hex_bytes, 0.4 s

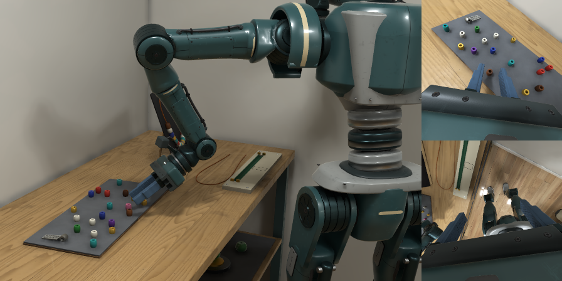R 299 240 1621, 0 100 0, 97 0 24, 110. L -167 544 1328, -76 58 -28, -34 1 94, 31. Base. Camera 601, 1 28 96, 100 -4 0

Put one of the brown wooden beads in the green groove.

8008008008008008000007937FC88B7F08007FDB8B800800800
